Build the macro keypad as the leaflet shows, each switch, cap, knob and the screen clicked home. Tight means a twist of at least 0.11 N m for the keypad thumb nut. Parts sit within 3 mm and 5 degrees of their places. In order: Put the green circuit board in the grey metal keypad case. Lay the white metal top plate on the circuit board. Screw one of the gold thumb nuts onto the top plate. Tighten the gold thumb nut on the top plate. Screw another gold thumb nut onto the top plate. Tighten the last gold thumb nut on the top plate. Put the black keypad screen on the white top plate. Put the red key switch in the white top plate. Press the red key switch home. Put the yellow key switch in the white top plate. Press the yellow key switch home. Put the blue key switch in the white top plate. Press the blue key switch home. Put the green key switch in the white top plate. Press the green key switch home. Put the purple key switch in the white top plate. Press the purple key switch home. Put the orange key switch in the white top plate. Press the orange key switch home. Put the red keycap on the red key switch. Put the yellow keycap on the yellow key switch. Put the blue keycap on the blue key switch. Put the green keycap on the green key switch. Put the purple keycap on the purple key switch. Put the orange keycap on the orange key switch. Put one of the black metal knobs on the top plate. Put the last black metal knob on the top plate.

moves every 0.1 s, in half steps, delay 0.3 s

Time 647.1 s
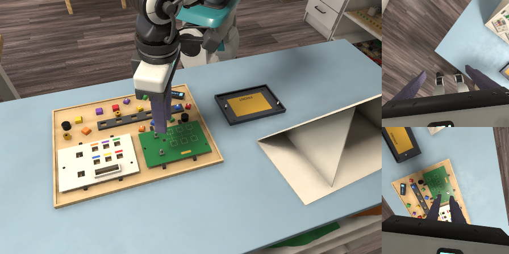C549 R486607347500600500485500401027e545525392 L628580477500600500458500409128e638519551

R492508492500462500500
R492508494498466500500
R495508495498472500500
R497504495500480500500
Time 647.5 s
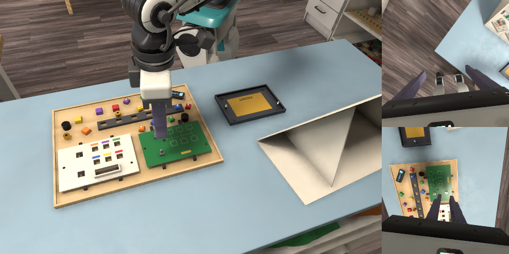C549 R485609345500600500514500401027e543526391 L628579477500600500458500409128e638519551

hold
R500500500500498500500
hold
hold
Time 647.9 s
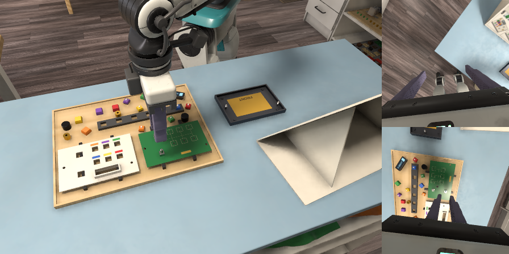C549 R484610344500600500532500405027e541527390 L628579477500600500458500409128e638519551

R502518500500500500497
R502536500
R502552500
R502560502
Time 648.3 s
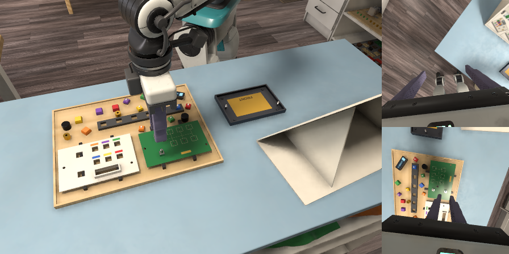C549 R484611344500600500532500405027e541527390 L628579477500600500458500409128e638519551

R500554502
R500540500
R502530500
R500526500
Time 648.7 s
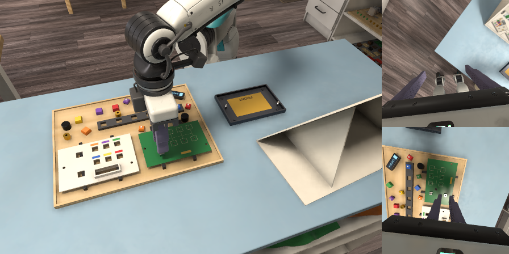C549 R484622344500600500532500405024e540531390 L628579477500600500458500409128e638519551

R500516500
R500508500
hold
hold
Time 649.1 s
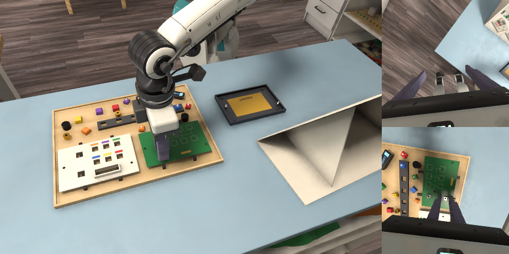C549 R484629344500600500532500405024e538535389 L628579477500600500458500409128e638519551

R500500500500500500477
hold
hold
hold
hold
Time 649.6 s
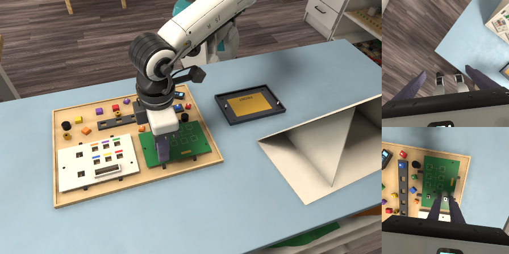C549 R484630344500600500532500405024e538535389 L628579477500600500458500409128e638519551

hold
R500478500
R503456505
R517444523
R534446542
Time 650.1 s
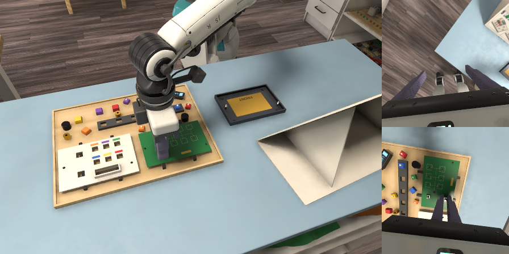C549 R484629344500600500532500405011e538535389 L628579477500600500458500409128e638519551

R549464561500500502500
R558482575
R563492580502500500500
R563494578
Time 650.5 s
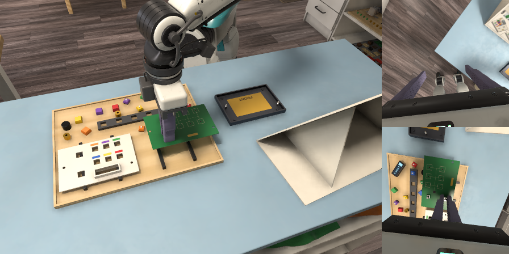C549 R489618350500600499532499405011e546528392 L628579477500600500458500409128e638519551

R555496572e540442542
R549498561e505400532
R547500561e493396530
R553500570e494408538
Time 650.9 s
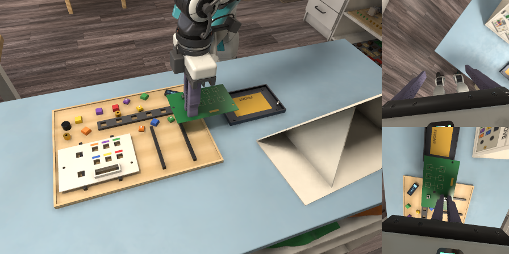C549 R503616367499600499532499405011e562522402 L628579477500600500458500409128e638519551

R560500577e498418546
R563502580e499430549
R558508575e477432534
R544522560e412422491
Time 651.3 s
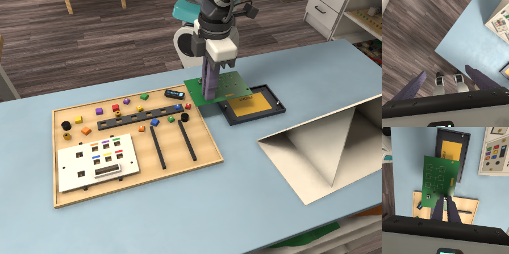C549 R514616382500600499532499405011e563501410 L628579477500600500458500409128e638519551

R530532542502500500500e349434448
R517538523e339472432
R508534506e376506442
R502518500e438512471
